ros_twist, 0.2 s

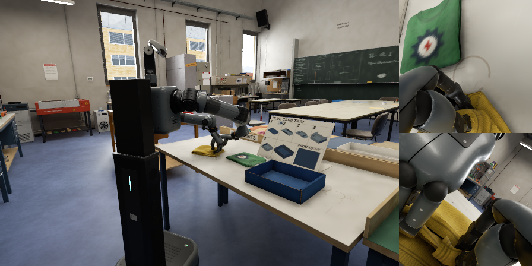R 542 -200 836, -1 44 -90, -1 90 44, 0, tips 15 36 123, 24 49 124, 6 50 126, -13 48 121. L 434 -204 835, 0 35 -94, 0 94 35, 0, tips 15 -42 123, 24 -57 124, 6 -57 125, -13 -52 121. Base. Camera -909 -772 1292, 87 44 -22, 45 -89 -2

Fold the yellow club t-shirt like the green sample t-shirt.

right_twist: {linear: {x: -0.001, y: -0.019, z: 0.000}, angular: {x: 0.00, y: 0.00, z: 0.00}}
right_gripper: {position: 0.015}
right_thumb: {thumb_x: -0.025, thumb_y: -0.235, thumb_z: 0.090}
right_index: {index_x: 0.020, index_y: 0.211, index_z: 0.060}
right_middle: {middle_x: 0.000, middle_y: 0.156, middle_z: 0.040}
right_ring: {ring_x: -0.010, ring_y: 0.122, ring_z: 0.006}
left_twist: {linear: {x: -0.001, y: -0.019, z: 0.000}, angular: {x: 0.00, y: 0.00, z: 0.00}}
left_gripper: {position: 0.018}
left_thumb: {thumb_x: -0.025, thumb_y: 0.255, thumb_z: 0.090}
left_index: {index_x: 0.015, index_y: -0.165, index_z: 0.045}
left_middle: {middle_x: 0.000, middle_y: -0.120, middle_z: 0.025}
left_ring: {ring_x: -0.010, ring_y: -0.112, ring_z: 0.005}
cmd_vel: {linear: {x: 0.000, y: 0.000}, angular: {z: 0.00}}
